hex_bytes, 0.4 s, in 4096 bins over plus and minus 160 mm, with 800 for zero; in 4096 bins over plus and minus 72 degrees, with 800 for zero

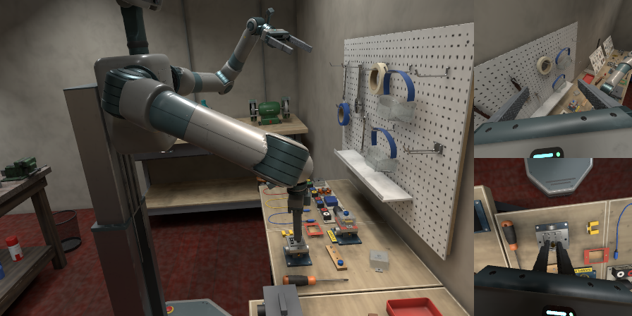R 159 611 938, 0 100 0, 26 0 97, 18. L 259 7 1355, 63 46 -63, -70 0 -71, 128. Base. Camera 700, -3 32 95, 100 9 0

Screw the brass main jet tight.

7FD8047FC8028018A6FFF800800800800800800000800800800
